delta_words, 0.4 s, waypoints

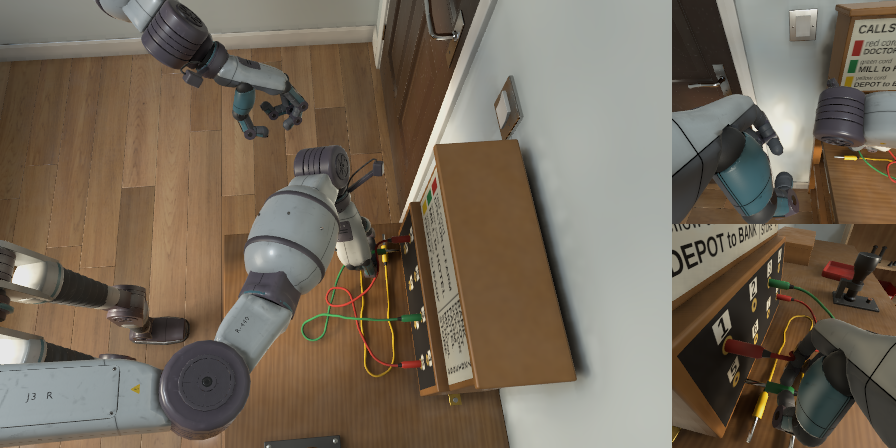R 97 1031 335, 40 91 6, 0 6 -100, 0, tips 24 42 134, 28 68 137, 9 56 78. L -102 846 526, 17 89 -42, -92 -1 -39, 14, tips 24 -34 133, 26 -83 135, 9 -54 93. Base. Camera 1078, 2 93 37, 100 -2 0

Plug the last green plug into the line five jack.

R right 5 near 2 ccw 2t502509496i501491495m500500500 L right 0t500500500i500500500m500499499 B500500500
